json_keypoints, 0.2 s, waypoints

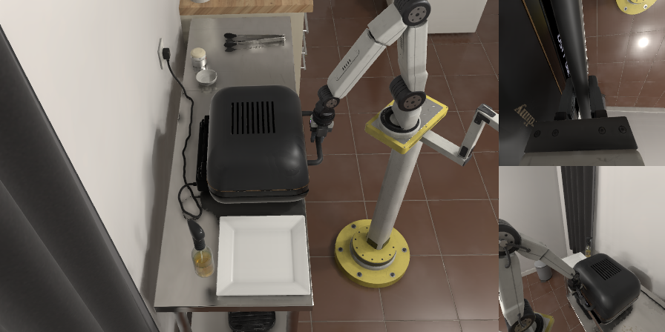R 334 -160 124, 7 -8 -99, -71 69 -11, 18. Camera 1256 508 1368, -43 -47 -78, -71 70 -3
{"arm": {"points": [325.1, -150.1, 243.2, 347.4, -173.1, 126.0, 320.5, -146.8, 121.9]}}

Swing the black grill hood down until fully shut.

{"arm": {"points": [325.1, -150.1, 243.2, 352.9, -178.4, 126.9, 315.0, -141.5, 121.0]}}
